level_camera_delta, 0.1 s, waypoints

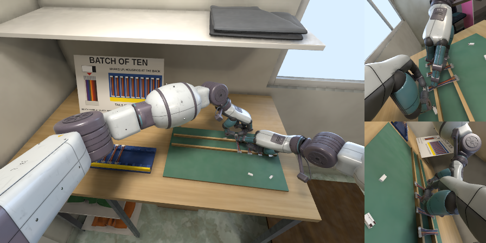R 321 613 450, 2 89 45, -83 -24 51, 0, tips 44 96 117, 39 139 149, 8 49 80. L 244 611 514, 5 100 -5, -100 4 -8, 4, tips 24 -40 133, 27 -73 135, 9 -56 79. Base. Head 0 46. Camera 631, 0 71 70, 100 0 0

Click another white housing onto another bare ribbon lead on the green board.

R502513500496500494500t500501501i506483505m500500500 L500502500500500500496t501495497i501506497m500501501 B500500500 E501500
